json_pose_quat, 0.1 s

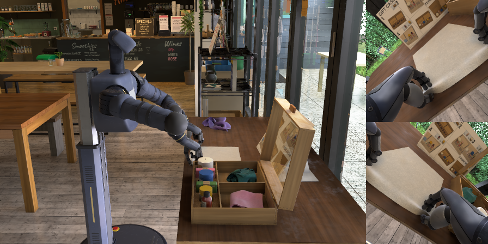R 414 -68 17, 1 0 -100, 100 6 1, 12, tips 15 32 124, 23 59 125, 6 59 125, -10 40 66, -22 39 60. L 418 144 17, 2 0 -100, -100 8 -2, 13, tips 15 -31 124, 24 -59 125, 6 -58 125, -10 -40 66, -22 -39 59. Base. Camera 472 -1739 743, -6 95 -30, 100 6 -2
{"right": {"position": [0.414, -0.068, 0.017], "rotation": [0.001, 0.687, 0.727, 0.002], "gripper": 0.012, "thumb": [0.015, 0.032, 0.124], "index": [0.023, 0.059, 0.125], "middle": [0.006, 0.059, 0.125], "ring": [-0.010, 0.040, 0.066], "little": [-0.022, 0.039, 0.060]}, "left": {"position": [0.418, 0.144, 0.017], "rotation": [0.008, -0.678, 0.735, -0.007], "gripper": 0.013, "thumb": [0.015, -0.031, 0.124], "index": [0.024, -0.059, 0.125], "middle": [0.006, -0.058, 0.125], "ring": [-0.010, -0.040, 0.066], "little": [-0.022, -0.039, 0.059]}, "base": [0.000, 0.000, 0.000]}

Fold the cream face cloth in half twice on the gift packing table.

{"right": {"position": [0.416, -0.068, 0.017], "rotation": [-0.010, 0.686, 0.727, -0.009], "gripper": 0.006, "thumb": [0.015, 0.036, 0.124], "index": [0.023, 0.055, 0.125], "middle": [0.006, 0.056, 0.125], "little": [-0.021, 0.039, 0.059]}, "left": {"position": [0.419, 0.144, 0.016], "rotation": [-0.002, -0.678, 0.735, 0.001], "gripper": 0.006, "thumb": [0.015, -0.036, 0.124], "index": [0.024, -0.056, 0.125], "middle": [0.006, -0.054, 0.125], "little": [-0.021, -0.039, 0.059]}}
